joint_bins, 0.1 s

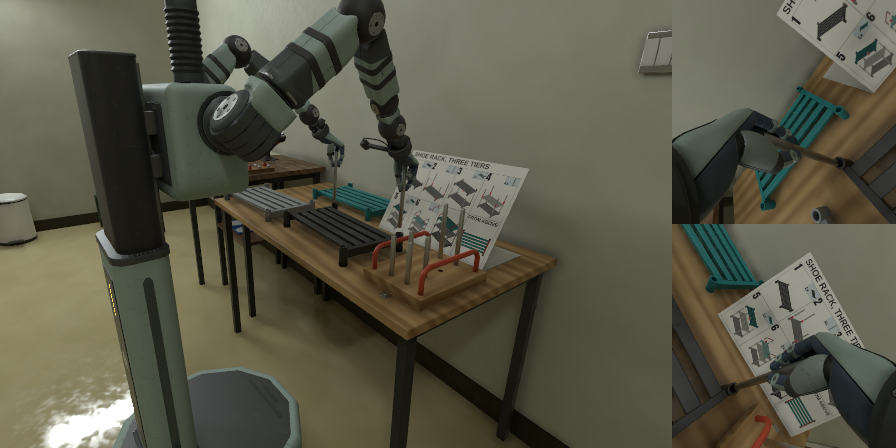R joints 137 14 17 104 13 2 -17, 573 -165 897, 0 0 -100, 98 18 0, 4, tips 13 30 104, 20 45 105, 4 49 105, -9 36 47. L joints 133 16 17 92 13 -5 -23, 620 197 908, 2 1 -100, -98 17 -1, 5, tips 14 -29 104, 20 -48 106, 6 -46 105, -8 -36 47. Torso joints 660. Base. Camera -240 -847 1147, 60 73 -33, 77 -64 1

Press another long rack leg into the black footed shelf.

128 128 128 128 128 128 128 0 127 128 128 128 128 128 128 128 128 128 128 128 128 128 128 128 128 128 128 0 128 128 128 128 128 128 128 128 128 128 128 128 128 128 128 128
